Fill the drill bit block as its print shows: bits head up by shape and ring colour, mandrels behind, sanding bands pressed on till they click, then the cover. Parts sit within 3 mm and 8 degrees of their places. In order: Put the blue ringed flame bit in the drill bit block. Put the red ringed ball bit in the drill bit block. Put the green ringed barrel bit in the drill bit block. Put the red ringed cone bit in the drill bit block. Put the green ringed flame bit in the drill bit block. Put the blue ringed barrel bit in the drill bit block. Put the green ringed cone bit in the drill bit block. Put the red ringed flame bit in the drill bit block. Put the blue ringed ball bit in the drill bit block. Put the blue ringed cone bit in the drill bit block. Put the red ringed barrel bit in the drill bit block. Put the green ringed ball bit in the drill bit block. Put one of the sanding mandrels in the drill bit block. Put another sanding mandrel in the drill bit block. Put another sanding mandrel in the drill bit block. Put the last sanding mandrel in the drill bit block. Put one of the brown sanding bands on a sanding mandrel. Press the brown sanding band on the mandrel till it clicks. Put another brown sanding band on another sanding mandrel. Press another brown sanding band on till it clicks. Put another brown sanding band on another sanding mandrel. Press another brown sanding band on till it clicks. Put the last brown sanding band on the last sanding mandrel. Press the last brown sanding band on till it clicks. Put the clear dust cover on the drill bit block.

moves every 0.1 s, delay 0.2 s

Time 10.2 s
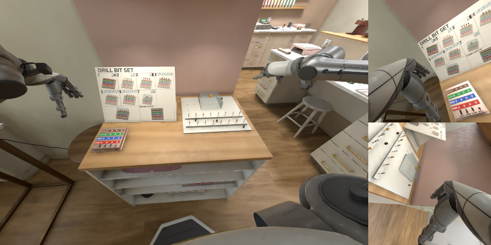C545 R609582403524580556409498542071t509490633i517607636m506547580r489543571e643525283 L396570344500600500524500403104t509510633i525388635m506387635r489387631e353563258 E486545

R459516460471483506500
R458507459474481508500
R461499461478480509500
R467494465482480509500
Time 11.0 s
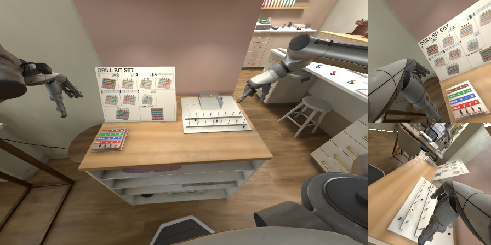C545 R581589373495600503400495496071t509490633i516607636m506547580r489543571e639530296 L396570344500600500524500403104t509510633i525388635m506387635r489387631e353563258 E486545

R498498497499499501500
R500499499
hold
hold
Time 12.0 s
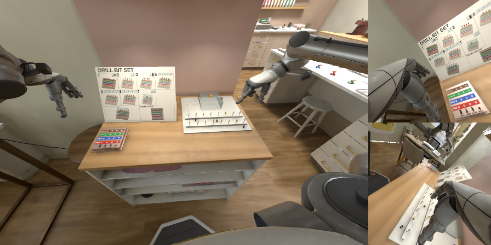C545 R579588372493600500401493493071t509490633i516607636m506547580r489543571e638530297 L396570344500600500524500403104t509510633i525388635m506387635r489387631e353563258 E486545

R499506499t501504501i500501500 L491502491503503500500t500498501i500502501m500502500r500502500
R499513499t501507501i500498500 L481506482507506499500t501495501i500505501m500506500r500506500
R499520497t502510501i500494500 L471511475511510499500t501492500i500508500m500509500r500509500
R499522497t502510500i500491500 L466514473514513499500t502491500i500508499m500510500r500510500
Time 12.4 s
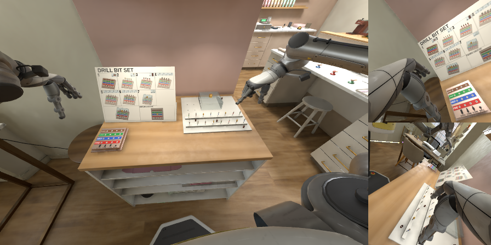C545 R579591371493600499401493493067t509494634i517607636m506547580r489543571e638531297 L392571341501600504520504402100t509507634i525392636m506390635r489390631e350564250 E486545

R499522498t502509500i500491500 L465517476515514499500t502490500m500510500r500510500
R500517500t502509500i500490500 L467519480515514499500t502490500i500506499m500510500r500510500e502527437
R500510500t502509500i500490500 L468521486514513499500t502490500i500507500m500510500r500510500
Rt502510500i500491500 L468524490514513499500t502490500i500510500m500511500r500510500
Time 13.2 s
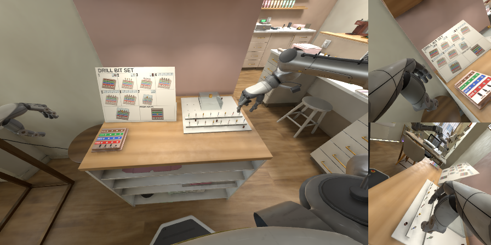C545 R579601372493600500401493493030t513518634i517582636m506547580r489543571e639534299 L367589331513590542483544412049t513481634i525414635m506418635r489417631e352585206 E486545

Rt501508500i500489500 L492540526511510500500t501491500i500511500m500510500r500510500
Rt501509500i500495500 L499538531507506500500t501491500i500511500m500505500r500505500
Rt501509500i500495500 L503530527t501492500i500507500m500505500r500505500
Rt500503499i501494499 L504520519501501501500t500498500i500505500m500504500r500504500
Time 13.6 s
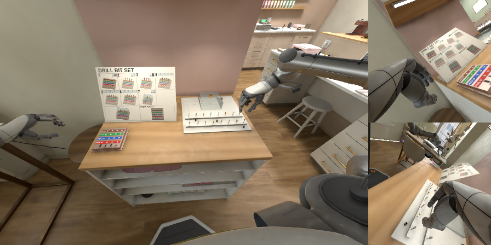C545 R579601372493600500401493493014t515528634i516570636m506547580r489543571e639534299 L363605342521582553472557423026t515470634i525428635m506429635r489429631e357598212 E486545

Rt501515495i503479494m500500497r500501498 L503509509t500498500i500503500
Rt500501500i500499500m501500500r501500500 Lt500498499
Rt500505499i500497499m501500500r501500500 Lt501488497i499507498m500503499
Rt501513496i502490496m500500498r500500498 Lt500499500i500501500m500501500
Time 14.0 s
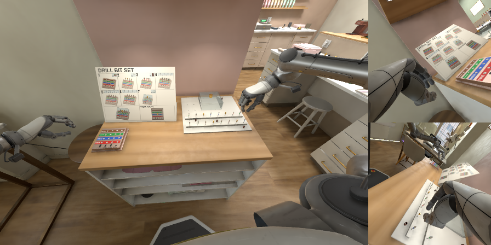C545 R579601372493600500401493493000t517539632i518557633m507547579r489544570e639534298 L364610347521582554471558424017t516466634i525433635m506433635r489433631e358602217 E486545

Rt499497501i499506501m499500501r500500501 Lt500498499i500502499m500502499
Lt500492498i500505499m500503499
Ri498510503m500500502 Lt499503502i500498501m500499501
Lt499505502m500498501
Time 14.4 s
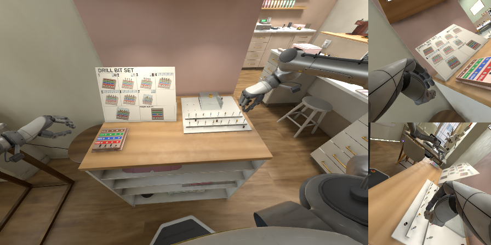C545 R579601372493600500401493493001t517538633i517563634m507547580r490543571e639534298 L364610347520582554471557423006t517460632i524438634m506436634r489433631e358602217 E486545

hold
Lm500499500
Lt500501500
hold
L500499498
hold
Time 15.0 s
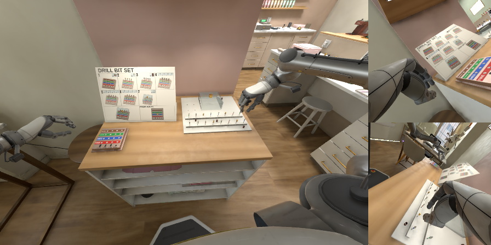C545 R579601372493600500401493493006t516535634i517567636m507547580r490543572e639534298 L364610347520582554471557423014t516465634i524434636m506434635r489433631e358602217 E486545

hold
L500499499
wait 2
R504504500 L504500503
R508510502 L508500508
R512517504 L513501515
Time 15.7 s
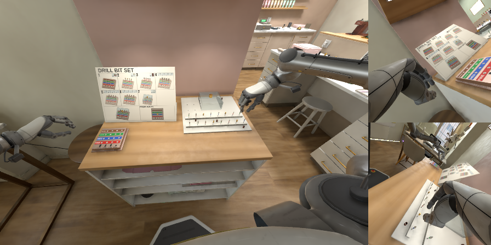C545 R580601372493600500401493493006t516535634i517567636m507547580r490543572e639535298 L365610347520582554471557423015t516465634i524434636m506434635r489433631e358602217 E486545

R514520505500501500500 L515502518500501500500
R512518504 L513502515
R507514502 L510501510
R503507500 L506499505
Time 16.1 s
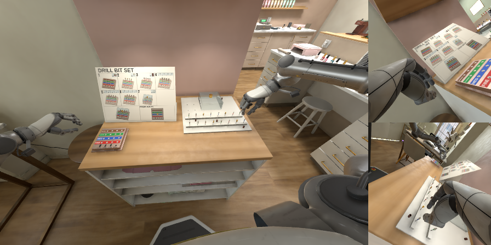C545 R585609374493600499400493494006t516535634i517567636m507547580r490543572e638538299 L370611354521582553470557423015t516465634i524434636m506434635r489433631e359603223 E486545

L502499501
hold
hold
hold
hold
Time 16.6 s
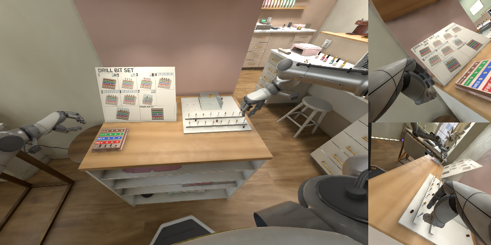C545 R585611374493600500400493494006t516535634i517567636m507547580r490543572e638539300 L371612356521582553470557424015t516465634i524434636m506434635r489433631e360604225 E486545

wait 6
R499507498
R499515497
R499519496
R500517497
R500511498
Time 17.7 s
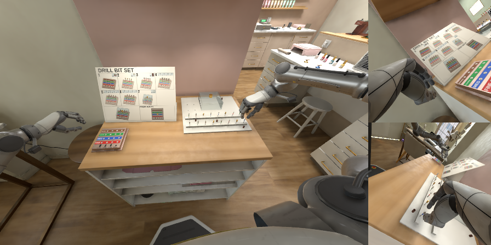C545 R585616373493600499400493494006t516535634i517567636m507547580r490543572e638541300 L371612355521582553470557424015t516465634i524434636m506434635r489433631e360604225 E486545

hold
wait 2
Rt500502500i500496500
Rt501504500i501495500
Ri501494500
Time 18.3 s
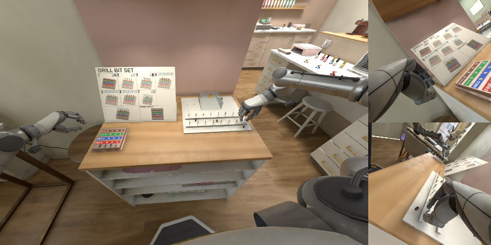C545 R585619373493600500400493494006t516535634i517566636m507547580r490543572e638542301 L371612356521582553470557424015t516465634i524434636m506434635r489433631e360604225 E486545

Rt501503501i501494500
Rt500503501i500494500
Rt501504500i501495499
Rt501506499
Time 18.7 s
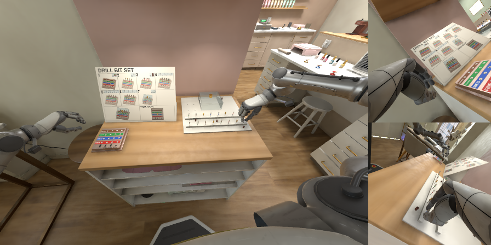C545 R585619373493600500400493494000t517539635i518559636m507547580r490543572e638542301 L371612355521582553470557424015t516465634i524434636m506434635r489433631e360604225 E486545

Rt501504499i501496499r500500499
Rt500505498i500494498m500500497r500500497
hold
Ri501494498m500500496r500500497
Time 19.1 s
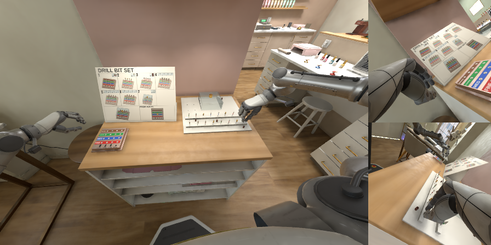C545 R585619373493600500400493494000t517541635i518558636m507547580r490543571e638542301 L371612356521582553470557424015t516465634i524434636m506434635r489433631e360604225 E486545

Ri501495499m500500497r500500497
hold
hold
Rm500500499r499501499
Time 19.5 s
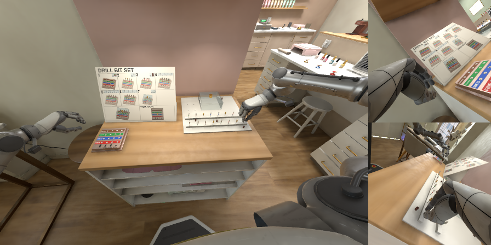C545 R585619373493600500400493494000t517540634i518557636m507547575r490544567e638542301 L371612356521582553470557424015t516465634i524434636m506434635r489433631e360604225 E486545

R500496499
R500490499
R499480499
R498471499
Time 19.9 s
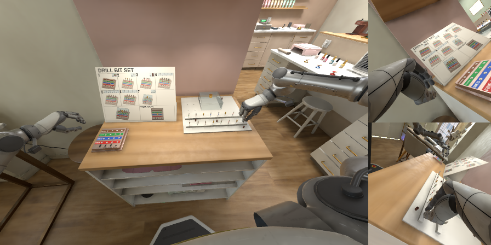C545 R585618373493600500400493494000t517540634i518556636m507547574r489544566e638541300 L371612355521582553470557424015t516465634i524434636m506434635r489433631e360604225 E486545

R487470497500501500500
R469475494500503500500
R453484491500505500500
R446492490500506500500
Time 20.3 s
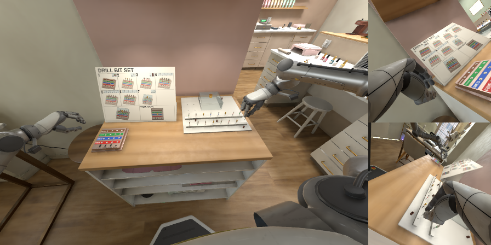C545 R581608373493600500400493495000t517540634i518556636m507547574r489544565e639537299 L371611356521582553470557424015t516465634i524434636m506434635r489433631e360604225 E486545

R444498490500506500500
R444500490500507501500e491502515
R443499490500507501500
R443499489501507501500
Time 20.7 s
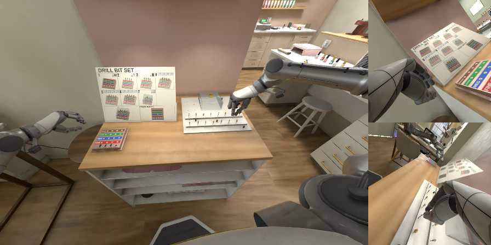C545 R560605369494600500400494503000t517540634i518556636m507547574r489544565e637537303 L371612356521582553470557424015t516465634i524434636m506434635r489433631e360604225 E486545

R444499489501508501500
R444500489501508501500
R443500490500508501500
R443500490500508501500
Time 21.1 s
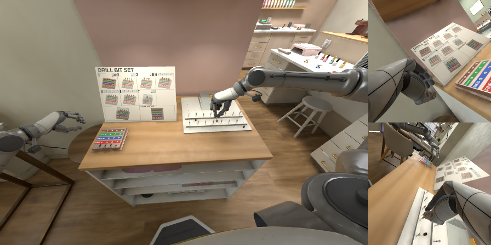C545 R537604365494600501401494514000t517540634i518556636m507547574r489544565e631540311 L371611356521582553470557424015t516465634i524434636m506434635r489433631e360604225 E486545

R444500490501508501500e472514531
R444500489501509501500
R443500489501509501500
R444500490501509501500
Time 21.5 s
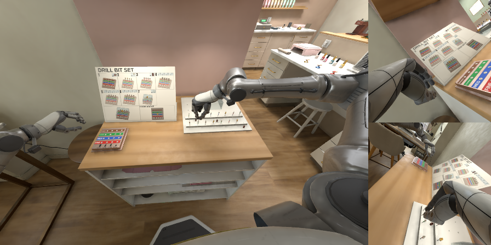C545 R513605361494600501403494525000t517540634i518556636m507547574r489544565e620545324 L371611355521582553470557424015t516465634i524434636m506434635r489433631e360604225 E486545

R444500491501509500500
R444500491500508500500
R444500490500508501500
R444500490501509501500e442518524
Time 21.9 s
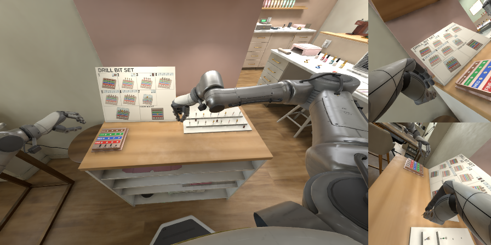C545 R490605358494600502407494537000t517540634i518556636m507547574r489544565e602555337 L371611355521582553470557424015t516465634i524434636m506434635r489433631e360604225 E486545

R444500490501509500500
R444500490501508500500
R445500490501508501500
R445500490501508501500
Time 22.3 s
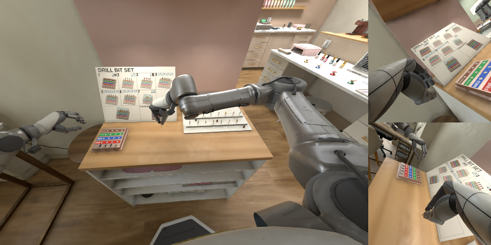C545 R467605354494600503412494548000t517540634i518556636m507547574r489544565e578561345 L372611355521582553470557424015t516465634i524434636m506434635r489433631e360604225 E486545

R446500490501507500500e436506504
R445500490500507500500e438501501
R444499491500507500500t502506499i500496499m500500499
R445500491501507500500
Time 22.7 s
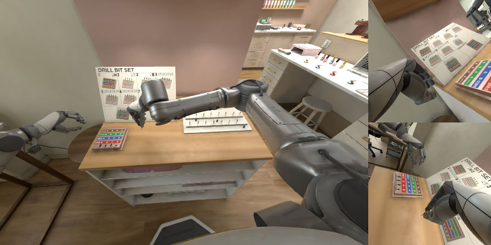C545 R443605350495600504418494556000t517540634i518556636m507547574r489544565e552564348 L372612355521582553470557424015t516465634i524434636m506434635r489433631e360604225 E486545

R447503491501506501500
R452510491501505501500
R463516493501504501500
R480521496e478510491
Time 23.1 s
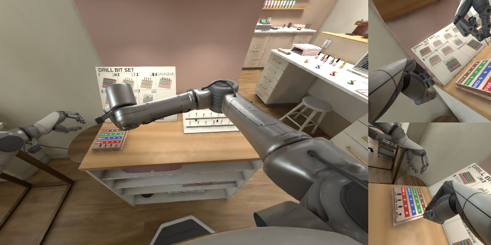C545 R421606346495600504423494564000t517540635i518556636m507547573r489544565e529565344 L372611355521582553470557424015t516465634i524434636m506434635r489433631e361604225 E486545

R494518499e491510495
R501510501t502506498
hold
hold
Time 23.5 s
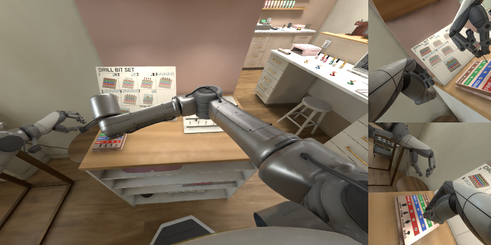C545 R413613345495600504425493566000t517540635i518556636m507547573r489544565e524568341 L372611355521582553470557424015t516465634i524434636m506434635r489433631e361604225 E486545

Rt502506499
Rt502506499
Rt503506498
R503499500t503506498
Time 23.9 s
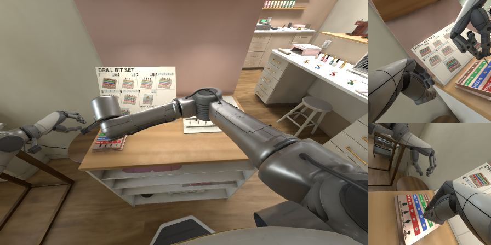C545 R413613345494600505425493566000t517540635i518556636m507547573r489544565e524569341 L372612355521582553470557424015t516465634i524434636m506434635r489433631e361604225 E486545

Rt503506498
Rt503506499
Rt503506499
Rt503506498
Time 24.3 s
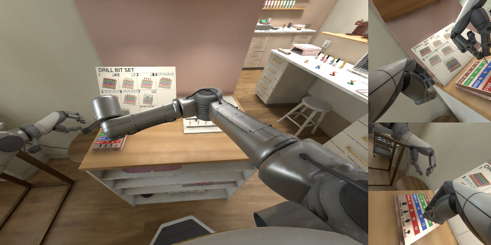C545 R413613345494600505425493566000t517540635i518556636m507547573r489544565e524569341 L372612355521582553470557424015t516465634i524434636m506434635r489433631e361604225 E486545

Rt503506498
Rt503506498
Rt503506499
Rt503506499
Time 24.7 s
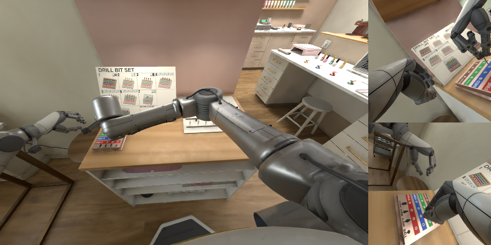C545 R413613345494600505425493566000t517540635i518556636m507547573r489544565e524569341 L372612355521582553470557424015t516465634i524434636m506434635r489433631e361604225 E486545

Rt503506498
Rt503506498
R501500500t503506498
R501503500t503506499
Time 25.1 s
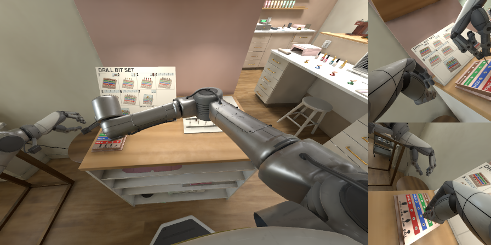C545 R413613345494600505425493566000t517540635i518556636m507547573r489544565e524569341 L372612355521582553470557424015t516465634i524434636m506434635r489433631e361604225 E486545

R501504500t503506499
R501505500t503506498
R501505499t503506498
R501506499t503506498
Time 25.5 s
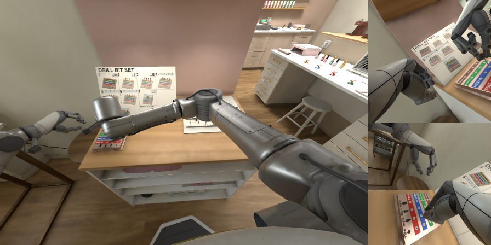C545 R413615346495600505425493566000t517540635i518556636m507547573r489544565e524570341 L372612355521582553470557424015t516465634i524434636m506434635r489433631e361604225 E486545

R501506499t502506498
R501507499t502506499
Rt502506499
R501501499t502506498
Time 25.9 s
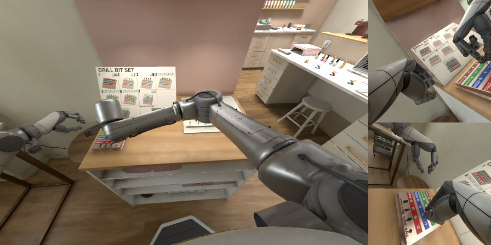C545 R413618345495600505425493566000t517540634i518556636m507547573r489544565e524572340 L372612355521582553470557424015t516465634i524434636m506434635r489433631e361604225 E486545

Rt503507498
Rt502506498
Rt502505499i500497499
Rt501502500i500499500
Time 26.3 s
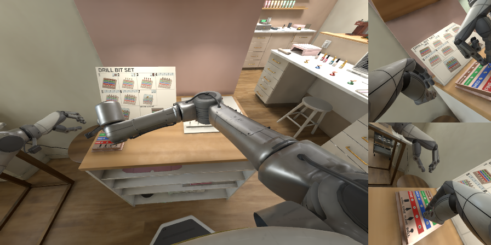C545 R413619345494600505425493566000t517540635i518556636m507547573r489544565e524572340 L372612355521582553470557424015t516465634i524434636m506434635r489433631e361604225 E486545

Rt500499500i500501500
hold
Ri500501500
Rt500499500
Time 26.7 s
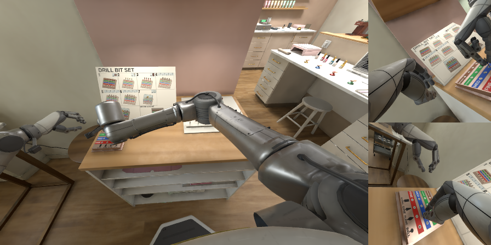C545 R413619345494600505425493566000t517539635i518557636m507547573r489544565e524572340 L372612355521582553470557424015t516465634i524434636m506434635r489433631e361604225 E486545

Rt500497500i500503500
Rt499494500i499507500m500500502r500500501
Rt500496500i499507500m500500504r500499503
Rt500499500m500500502r500499504
